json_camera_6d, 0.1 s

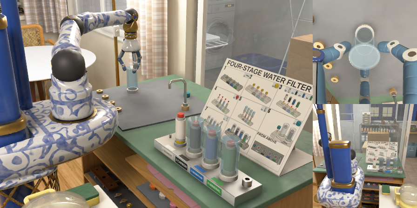R -119 -173 1800, 1 92 39, 99 5 -14, 52, tips 0 -35 147, 29 16 146, -29 16 147. Base. Camera 659, -1 -92 -38
{"arm": {"position": [-0.119, -0.173, 1.800], "rotation": [0.150, -0.386, 0.910, 0.989, 0.053, -0.140], "gripper": 0.052, "thumb": [0.000, -0.035, 0.147], "index": [0.029, 0.016, 0.146], "middle": [-0.029, 0.016, 0.147]}, "base": [0.000, 0.000, 0.000]}

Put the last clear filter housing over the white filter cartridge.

{"arm": {"position": [-0.119, -0.178, 1.795], "rotation": [0.132, -0.387, 0.913, 0.991, 0.046, -0.124], "gripper": 0.034, "thumb": [0.000, -0.020, 0.143], "index": [0.015, 0.008, 0.141], "middle": [-0.012, 0.007, 0.140]}, "base": [0.000, 0.000, 0.000]}
